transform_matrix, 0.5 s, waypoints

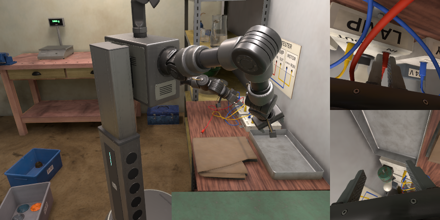R 341 -527 155, 73 12 -67, -61 55 -57, 77. L 631 -180 60, 69 -41 -60, 51 86 0, 11. Base. Camera -604 -981 672, 57 71 -41, 77 -63 -3
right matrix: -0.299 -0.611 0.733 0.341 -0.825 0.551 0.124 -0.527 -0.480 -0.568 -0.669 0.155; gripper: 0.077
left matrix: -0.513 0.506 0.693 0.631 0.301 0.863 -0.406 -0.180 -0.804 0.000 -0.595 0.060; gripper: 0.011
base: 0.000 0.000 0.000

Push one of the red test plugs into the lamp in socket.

left matrix: -0.513 0.505 0.695 0.631 0.301 0.863 -0.405 -0.179 -0.804 0.001 -0.594 0.059; gripper: 0.025
